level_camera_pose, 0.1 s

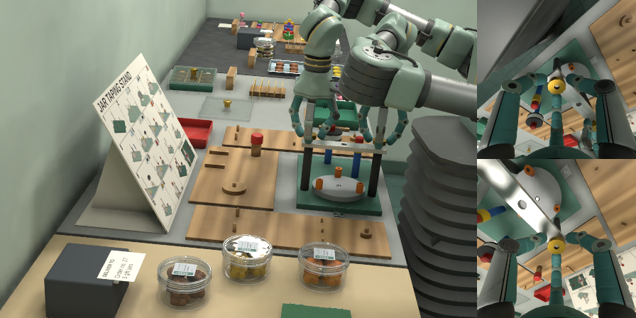R 194 530 1477, 0 100 0, -96 0 -28, 36, tips 0 -26 147, 22 13 147, -22 13 147. L 349 529 1465, 0 100 0, -24 0 -97, 36, tips 0 26 146, 22 -13 147, -23 -13 147. Base. Camera 1462, 2 38 93, 100 -6 0
R549633619500600500404500472036t500500500i500500500m500500500 L587632616500600500476500403036t500500500i500500500m500500500 B500500500

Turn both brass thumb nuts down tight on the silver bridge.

R549632619500600500404500473026t500505500i496498500m505497500 L587632616500600500475500403026t500496501i495503500m505502500
